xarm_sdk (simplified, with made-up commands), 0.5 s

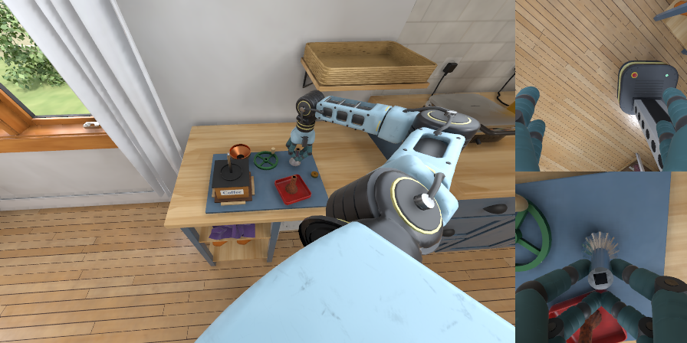R 348 -538 870, 0 -1 -100, -74 -67 0, 14, tips 18 -16 131, 19 15 131, -19 5 130, -19 -5 130. L 328 372 1045, 0 0 -100, 0 -100 0, 112, tips 19 66 131, 19 -66 131, -19 -66 131, -19 66 131. Base. Head -46 50. Camera 106 -57 1377, 45 -46 -76, -72 -70 0
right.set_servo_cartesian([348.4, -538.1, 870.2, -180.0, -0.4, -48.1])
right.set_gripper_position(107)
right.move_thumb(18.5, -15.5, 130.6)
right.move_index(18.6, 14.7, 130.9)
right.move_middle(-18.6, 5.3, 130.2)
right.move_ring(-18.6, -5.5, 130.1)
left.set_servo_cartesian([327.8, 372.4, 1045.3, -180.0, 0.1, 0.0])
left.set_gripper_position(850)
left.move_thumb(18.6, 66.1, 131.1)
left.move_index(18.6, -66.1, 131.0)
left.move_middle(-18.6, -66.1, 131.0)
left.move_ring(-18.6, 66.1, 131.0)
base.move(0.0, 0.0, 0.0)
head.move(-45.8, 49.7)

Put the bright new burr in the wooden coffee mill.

right.set_servo_cartesian([375.2, -467.2, 967.4, -180.1, -0.4, -48.1])
right.set_gripper_position(0)
right.move_thumb(18.5, -3.7, 126.3)
right.move_index(18.6, -5.0, 122.6)
right.move_middle(-18.6, -11.1, 121.2)
right.move_ring(-18.6, 10.9, 121.1)
left.set_servo_cartesian([327.7, 372.7, 1045.2, -180.0, 0.0, 0.0])
base.move(-0.1, 0.0, 0.0)
